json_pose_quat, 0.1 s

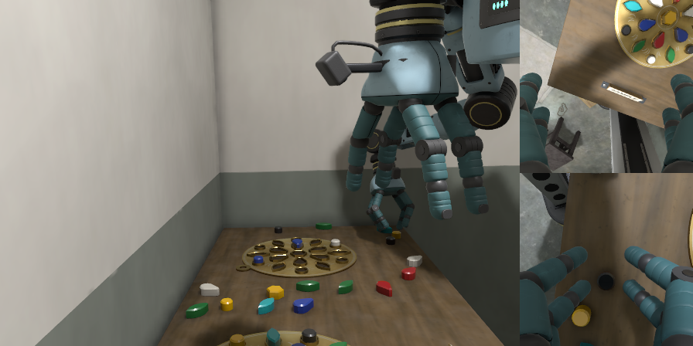R 22 -449 58, 12 41 -90, 96 -27 0, 33, tips 19 -25 131, 19 24 131, -19 25 131, -19 -24 131. L 431 137 289, 0 0 -100, 0 -100 0, 112, tips 19 66 131, 19 -66 131, -19 -66 131, -19 66 131. Base. Camera 702 488 374, -33 -93 -15, -94 33 -4
{"right": {"position": [0.022, -0.449, 0.058], "rotation": [0.133, -0.778, -0.589, -0.175], "gripper": 0.033, "thumb": [0.019, -0.025, 0.131], "index": [0.019, 0.024, 0.131], "middle": [-0.019, 0.025, 0.131], "ring": [-0.019, -0.024, 0.131]}, "left": {"position": [0.431, 0.137, 0.289], "rotation": [0.000, 1.000, 0.000, -0.001], "gripper": 0.112, "thumb": [0.019, 0.066, 0.131], "index": [0.019, -0.066, 0.131], "middle": [-0.019, -0.066, 0.131], "ring": [-0.019, 0.066, 0.131]}, "base": [0.000, 0.000, 0.000]}

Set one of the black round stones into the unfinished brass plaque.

{"right": {"position": [0.021, -0.448, 0.055], "rotation": [0.133, -0.778, -0.589, -0.173], "index": [0.019, 0.025, 0.131], "middle": [-0.019, 0.024, 0.132]}}
